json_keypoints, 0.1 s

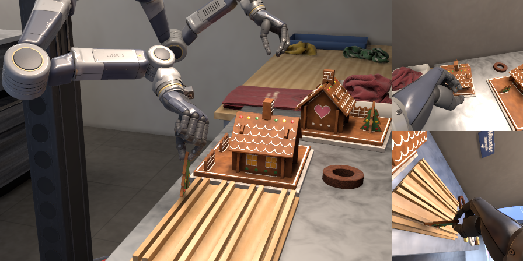R 451 -355 134, 0 -53 -85, 95 -26 16, 0, tips 14 41 124, 20 58 124, 6 43 71, -10 40 63, -21 39 56. L 514 281 252, 9 -49 -87, -98 -17 0, 12, tips 15 -33 124, 21 -60 125, 4 -61 125, -12 -61 121, -27 -63 109. Base. Camera 815 -1348 559, -31 89 -33, 95 32 0
{"right": {"points": [451.5, -292.1, 236.4, 441.6, -352.6, 132.8, 460.7, -357.7, 135.9], "thumb": [14.4, 41.0, 123.7], "index": [19.8, 57.7, 123.9], "middle": [6.3, 43.5, 70.6], "ring": [-9.6, 40.0, 62.8], "little": [-21.0, 39.1, 56.4]}, "left": {"points": [503.1, 340.1, 355.9, 498.1, 278.2, 251.9, 530.0, 283.9, 252.0], "thumb": [14.8, -33.1, 124.3], "index": [20.9, -60.2, 125.3], "middle": [4.1, -60.9, 124.8], "ring": [-12.2, -61.1, 121.3], "little": [-27.5, -63.0, 109.2]}, "base": [0.0, 0.0, 0.000]}

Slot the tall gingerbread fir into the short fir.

{"right": {"points": [451.1, -291.1, 254.1, 442.1, -352.0, 150.6, 461.2, -357.0, 153.8], "thumb": [15.4, 49.6, 120.8], "index": [20.1, 49.9, 121.5], "middle": [6.3, 43.5, 70.5], "ring": [-9.6, 40.2, 63.3], "little": [-20.6, 39.1, 57.0]}, "left": {"points": [503.1, 340.1, 356.0, 498.0, 278.3, 252.0, 529.9, 283.9, 252.1], "thumb": [14.7, -33.0, 124.4], "index": [21.0, -60.3, 125.3], "ring": [-12.5, -61.0, 121.8]}, "base": [-0.1, 0.0, 0.000]}
